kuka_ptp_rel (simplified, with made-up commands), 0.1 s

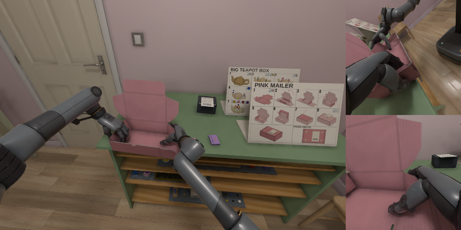R joints 21 10 -32 92 -9 -39 80, 676 12 824, 41 63 -66, 91 -31 27, 78, tips 27 0 124, 28 96 124, 6 93 125, -16 88 121. L joints 65 51 -53 58 112 -87 -82, 643 255 834, 1 2 -100, 17 99 2, 24, tips 17 -33 123, 26 -73 124, 6 -74 124, -15 -73 120. Torso joints 549. Base. Camera 136 -3 1322, 82 -2 -57, -3 -100 0

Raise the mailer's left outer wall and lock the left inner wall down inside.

R: PTP_REL {A1 -0.04, A2 0.01, A3 -0.01, A4 0.08, A5 -0.03, A6 -0.02, A7 0.00}
R: GRIP(78.8)
L: PTP_REL {A1 -0.08, A2 0.14, A3 1.23, A4 -0.65, A5 1.41, A6 -0.84, A7 -0.44}
L: GRIP(11.9)
